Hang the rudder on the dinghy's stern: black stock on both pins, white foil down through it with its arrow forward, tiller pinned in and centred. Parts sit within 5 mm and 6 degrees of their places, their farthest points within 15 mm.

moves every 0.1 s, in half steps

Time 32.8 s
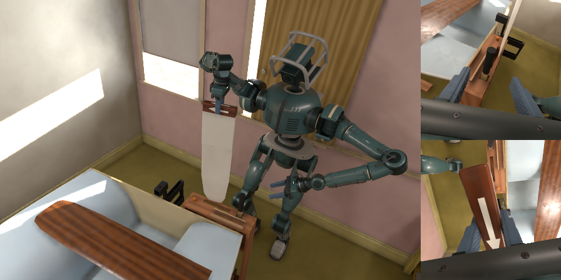C536 R512664529496600501468499405030e502634597 L576750497415549520524500597065e686685475

R458502573500464500500e477510575
R459506567501464498500e479514570
R463510558500464500500e483518563
R464512551500464500500e488516557
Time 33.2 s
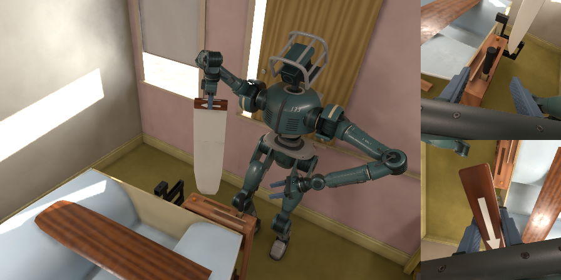C536 R503667543496600500495500400030e497638612 L576750497415549520524500597065e686685475

R464512547500464500500e489518550
R466514543500462500500e485526544
R466516543500462500500e483532540
R466516543501464498500e483534539
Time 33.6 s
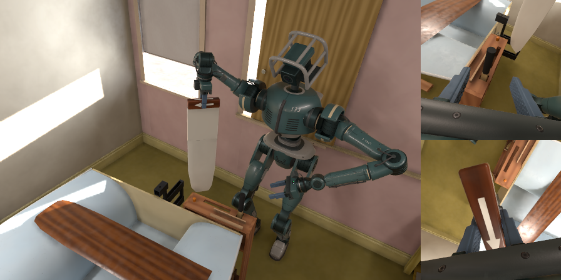C536 R494671553496600499524500403030e493644623 L576750497415549520524500597065e686685475

R462514542503464499500e488532534
R458512535500462500500e490532531
R452512530500462500500e491530529
R448510528500464500500e496520527 L497502501
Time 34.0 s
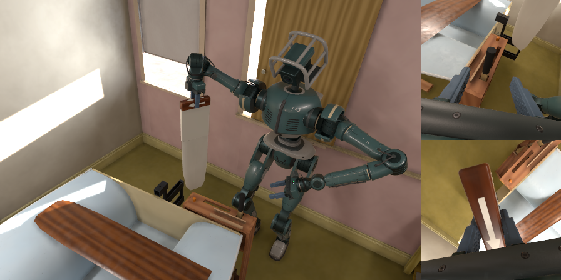C536 R484676561497600499550501414030e491651630 L575750497415549520524500597065e686685475

R441508525500464500500e501510521 L484512506500496496500
R438506519500464500500e498512513 L466524510498494490500
R435506515499462502500e495514506 L450534516498490486500
R432508516500462500500e495512502 L440540518498486481500e432564480
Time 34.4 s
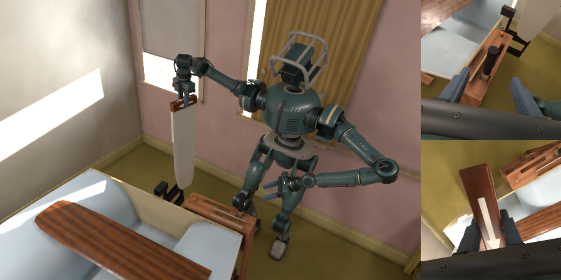C536 R470678565497600498572501431030e490654633 L567756500419556515518499598065e681695473

R432508516500462500500e496510498 L436542518498484481500
R437508516500464500500e497508496 L437540516497486483500
R447504512499470502500 L450534516496488485500
R462500510500478500500 L463524513496492489500
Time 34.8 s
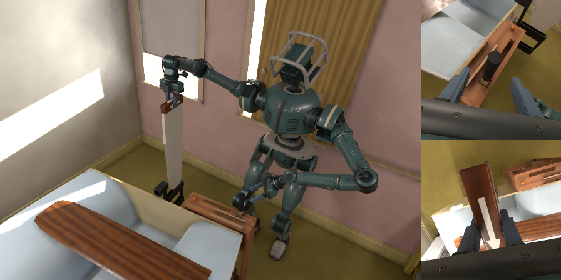C536 R457681568498600498587501451030e489656632 L554764503426566506508500600065e662706470

R482496505500488500500 L481514507498496495500
L495504502501498498500
hold
hold
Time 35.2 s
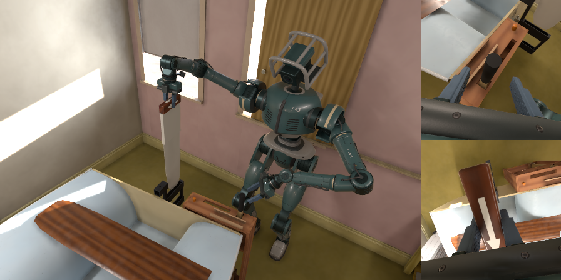C536 R455681568498600498589501454030e488656631 L553765504427568505507499600065e658708469

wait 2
R502492501 L503500499
hold
L503500499
R503492499
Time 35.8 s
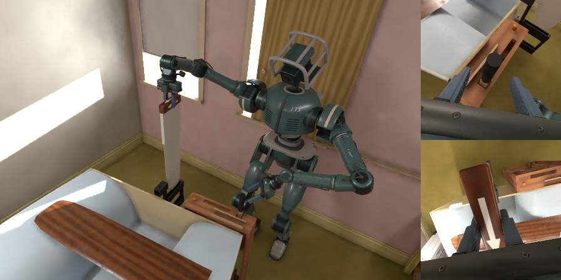C536 R455681569498600498589501454030e489656631 L553765503427568505507499600065e659707469

hold
hold
R503502499 L486514502500500500485
R503512499499498502500 L467530504
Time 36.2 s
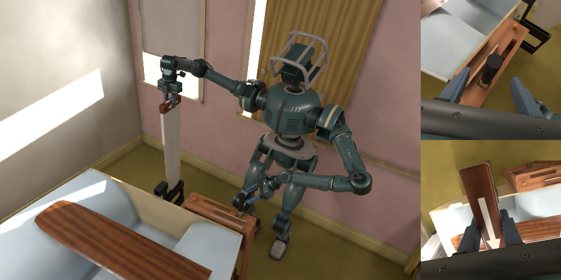C536 R455682568497600498589501454030e488657631 L551768504427568505507499600065e657708470

R503520499 L460538505
R503524499 L458538504
R503528499 L463536502
R500536500 L470530503498500499460
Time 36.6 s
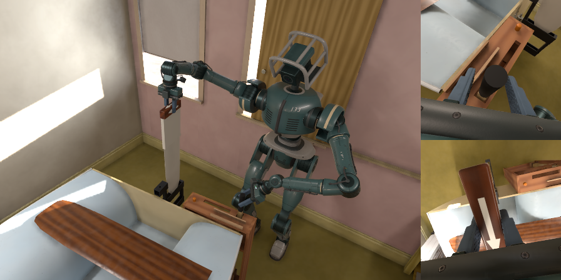C536 R456688568497600497589502454030e488660633 L543775504427568506507499600050e648714471

R500554500 L483516503498502499460
R502572501e498526519 L496504500499502502460
R502586501e499526520 L501500498
R502592501e497528514 L502500501500498500500
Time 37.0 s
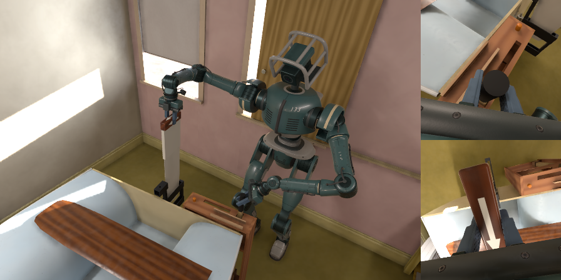C536 R455705568496600497589502455030e487666638 L540777504427568506508500600026e646716472

R502594501e497526510 L500500500
R503594499 L500498500
R503594499 L502482501
R502594501 L502462501
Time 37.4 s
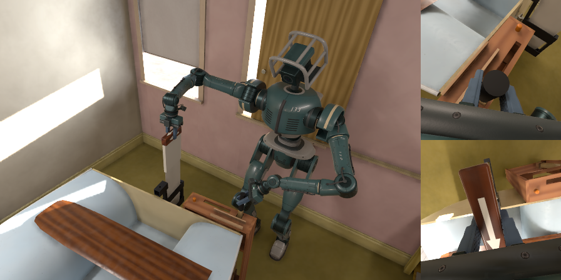C536 R455731568497600497589501455030e486672639 L541775505427568505507499600026e645715472

R500594500 L500438500
R502594501 L500420500
R501594498 L499406497
R501594498 L501402498
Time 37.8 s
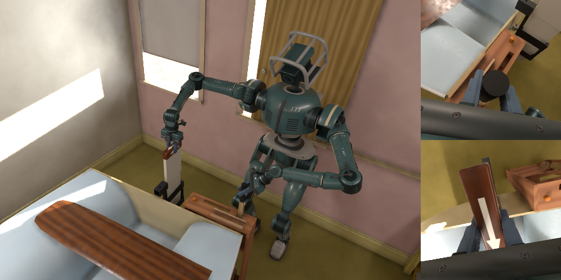C536 R455751568497600497589501455030e485678637 L541760505427569505507499600026e646705468

R503592499 L500398500e503434486
R503586499e491530478 L500398500
R505570498 L500398500
R505550498 L500398500
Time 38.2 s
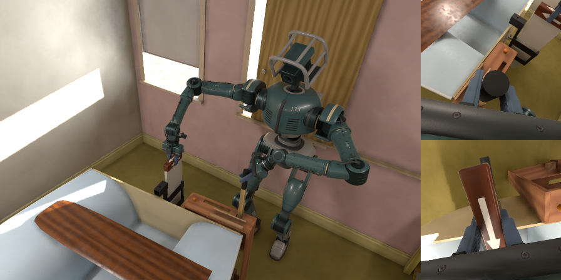C536 R456773567497600497589501455030e483684632 L541735505428569505507500600026e646691466

R504524497 L500398500
R502510501 L500398500
R496502503 L500398500
R492504507 L498398499
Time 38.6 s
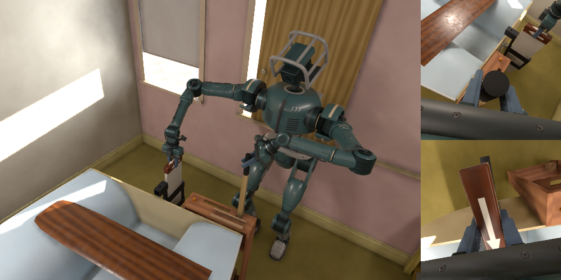C536 R456775567498600497589501455030e483685630 L541716505428569506507500600026e647678466

R488504510 L498400499
R489506508 L498398499e505450509
R504508500 L498400499e504448511
R519510493 L498404499
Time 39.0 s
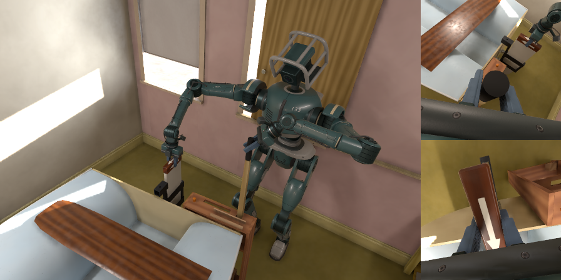C536 R455775567498600497589500455030e483685631 L541694505428569506508500600026e647666468

R513512495 L497422501
R499514502499500497500 L496446498
R495498502 L498470499
hold
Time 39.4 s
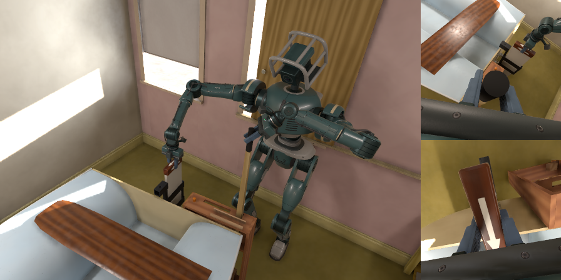C536 R456778567498600497589500454030e483686630 L541682505427569505508500600026e646661469

hold
hold
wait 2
R500512500500500500504 L503478499500500504504
R500536500 L503456499
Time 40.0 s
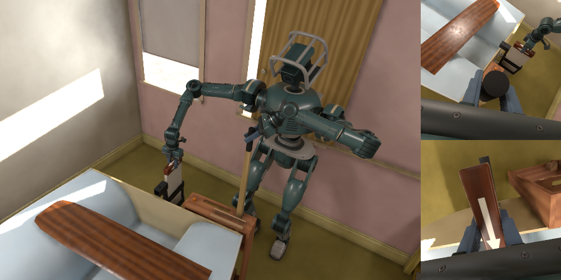C536 R456779567498600497589500454030e483687629 L541680505427568506508500600026e646661469

R502560501 L500438500
R500574500502500501500e496524462 L500432500
R500582500e497530456 L500428500
R502578501e499536460 L502426501
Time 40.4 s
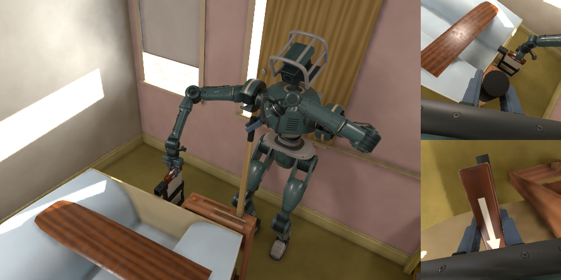C536 R456794567498600496589500454030e482693622 L541668505427568506508500600026e645655471

R501560503e500534467 L502426501
R499540502 L502426501
R496522503 L502428501
R494512504 L500430500e489466519
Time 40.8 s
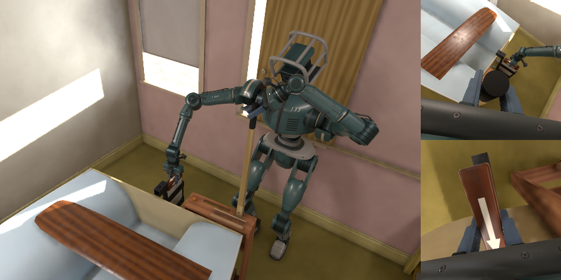C536 R456808567498600497589500454030e482700616 L541651505427568506508500600026e642648475

R503504499 L500440500e491470518
R511504496501502503500 L502454501
R508506497 L503474499
R499510502501500498500
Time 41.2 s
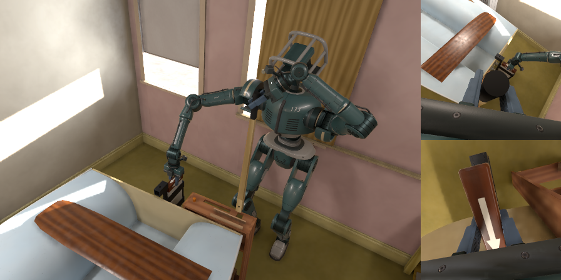C536 R456810567497600497589501454030e483701615 L541641505426568506508500600026e640644478

R496522503
R499530502
R500532500
R500526500 L503498499501500498500
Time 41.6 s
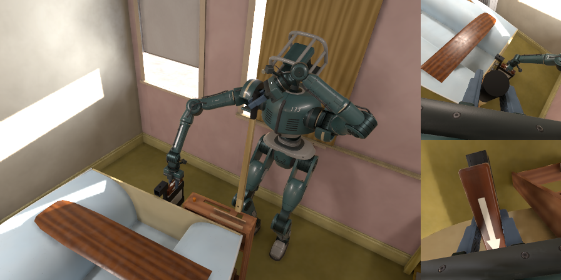C536 R456817567498600497589501454030e484707612 L541641505426567506508500600026e640644478

R502512501
hold
hold
R499498502
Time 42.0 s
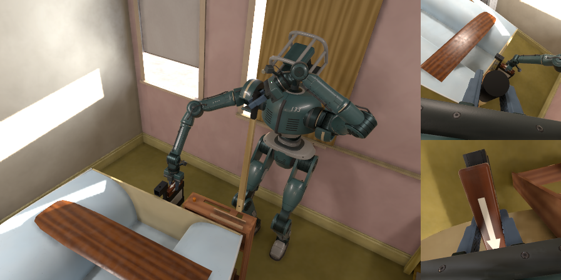C536 R456820567498600497589501454030e485708611 L541641505427568506508500600026e640644478

hold
R499502502502500501512 L502498501500500500490
hold
hold
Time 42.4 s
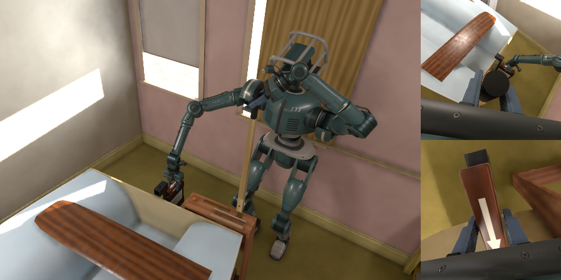C536 R456820567498600497589501454042e485708611 L541641505427568506508500600026e640644478

hold
R500496500500500500528
R502476501
R502452501
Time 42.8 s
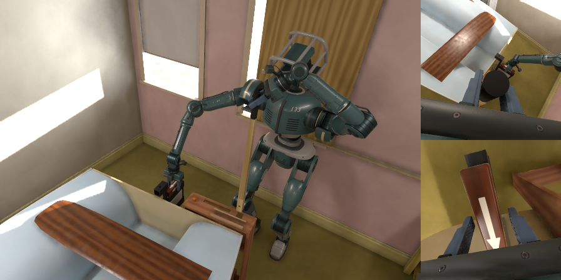C536 R456819567498600497589501454056e484707612 L541641505427568506508500600026e640644478

R503424499498500499500e487442536
R507408495496500500500e489434546
R516414477483498503500e494448553
R525434459473494505500e501466549
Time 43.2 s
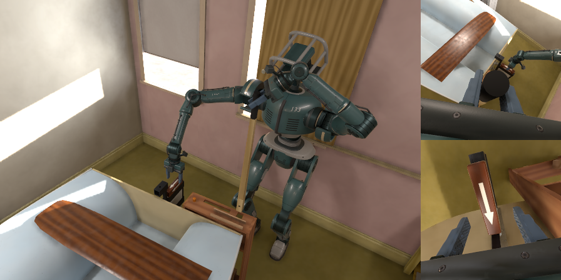C536 R458800565496600491589499455070e482695621 L541641505427568506508500600026e640644478

R530448448467492504500
R531456441464494505500
R531460441464494505500
R530460443464492505500 L497500496
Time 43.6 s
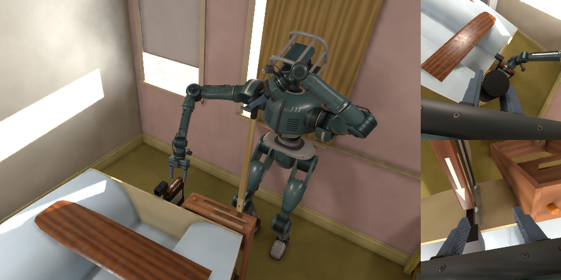C536 R464791555494595469591493460070e483692630 L541641505427568506508500600026e640644478

R530460443464492505500 L483500481500492500500
R530460443464494505500 L467498462500482500500
R531458444464494505500 L451498445500474500500
R531458446463494507500 L442500436500468500500
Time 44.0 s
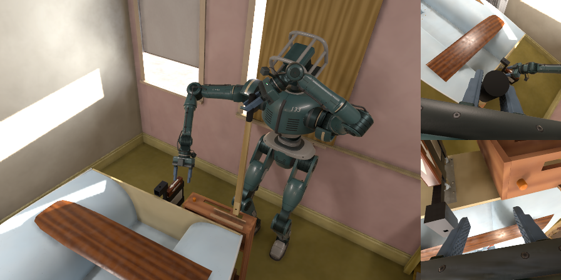C536 R471781541493581442594485468070e484692634 L534641497427568498496499600026e636643479

R531458446463492507500 L440500431500466500500
R531458444464492505500 L441498429500466500500
R531458444464494505500 L443498430500466500500
R532456447464494505500 L442500432500466500500
